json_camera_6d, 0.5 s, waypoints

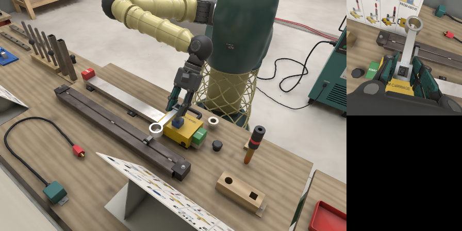R 13 -24 847, -35 90 27, -80 -43 42, 35. Base. Camera 1611, 1 -70 -71
{"arm": {"position": [0.013, -0.024, 0.847], "rotation": [-0.491, 0.071, -0.868, -0.799, -0.434, 0.416], "gripper": 0.035}, "base": [0.000, 0.000, 0.000]}

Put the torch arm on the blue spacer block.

{"arm": {"position": [0.012, -0.005, 0.866], "rotation": [-0.490, 0.068, -0.869, -0.799, -0.435, 0.416], "gripper": 0.024}, "base": [0.000, 0.000, 0.000]}
